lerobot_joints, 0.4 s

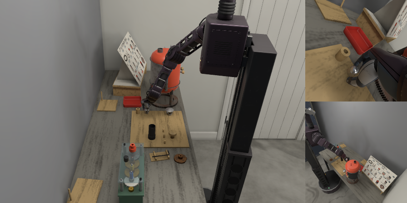R joints 44 29 -118 51 22 -46 140, 432 -306 25, -1 0 -100, 61 -80 0, 22, tips 13 15 104, 13 63 105, 6 37 63, -8 34 55, -18 32 50. Torso joints 919. Base. Camera 131 1104 983, 15 -84 -52, -98 -20 3
{"j1.pos": 44.3, "j2.pos": 28.7, "j3.pos": -118.4, "j4.pos": 51.1, "j5.pos": 22.5, "j6.pos": -46.2, "j7.pos": 140.0, "grip.pos": 28, "thumb_x.pos": 12.8, "thumb_y.pos": 15.0, "thumb_z.pos": 104.5, "index_x.pos": 12.9, "index_y.pos": 63.1, "index_z.pos": 104.9, "middle_x.pos": 5.5, "middle_y.pos": 36.6, "middle_z.pos": 62.8, "ring_x.pos": -8.2, "ring_y.pos": 33.6, "ring_z.pos": 55.5, "little_x.pos": -17.6, "little_y.pos": 32.4, "little_z.pos": 50.0, "t1.pos": 918.7, "forward.pos": 0.0, "left.pos": 0.0, "turn_left.pos": 0.0}

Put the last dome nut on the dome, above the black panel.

{"j1.pos": 44.3, "j2.pos": 28.7, "j3.pos": -118.4, "j4.pos": 51.1, "j5.pos": 22.5, "j6.pos": -46.1, "j7.pos": 140.0, "grip.pos": 14, "thumb_x.pos": 12.9, "thumb_y.pos": 23.5, "thumb_z.pos": 104.5, "index_x.pos": 13.0, "index_y.pos": 56.4, "index_z.pos": 104.9, "middle_x.pos": 5.5, "middle_y.pos": 36.6, "middle_z.pos": 62.9, "ring_x.pos": -8.5, "ring_y.pos": 33.7, "ring_z.pos": 55.9, "little_x.pos": -17.4, "little_y.pos": 32.3, "little_z.pos": 50.0, "t1.pos": 918.7, "forward.pos": -0.1, "left.pos": 0.0, "turn_left.pos": 0.0}
